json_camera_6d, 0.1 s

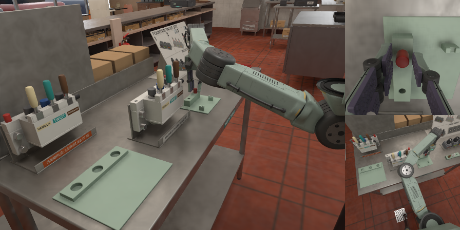R 105 -127 1145, 3 88 47, 88 19 -43, 27. Base. Camera 481, -3 -88 -47
{"arm": {"position": [0.105, -0.127, 1.145], "rotation": [0.469, -0.431, 0.771, 0.883, 0.194, -0.428], "gripper": 0.027}, "base": [0.000, 0.000, 0.000]}

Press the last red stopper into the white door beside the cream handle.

{"arm": {"position": [0.105, -0.124, 1.146], "rotation": [0.470, -0.429, 0.772, 0.882, 0.194, -0.429], "gripper": 0.007}, "base": [0.000, 0.000, 0.000]}
